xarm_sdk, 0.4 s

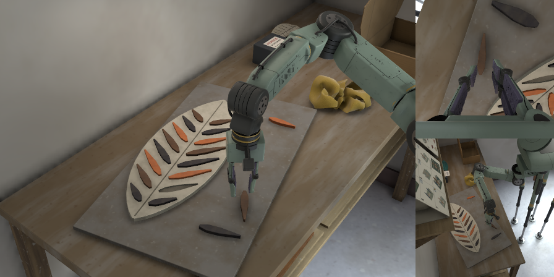R 544 309 69, 1 0 -100, 71 70 0, 32. Base. Camera -6 1050 917, 53 -59 -61, -74 -67 1
arm.set_servo_cartesian([544.0, 308.7, 69.3, 179.8, 0.3, 134.5])
arm.set_gripper_position(224)
base.move(0.0, 0.0, 0.0)

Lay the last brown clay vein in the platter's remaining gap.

arm.set_servo_cartesian([535.3, 307.9, 56.4, 179.9, -0.2, 128.5])
base.move(0.0, -0.1, 0.0)
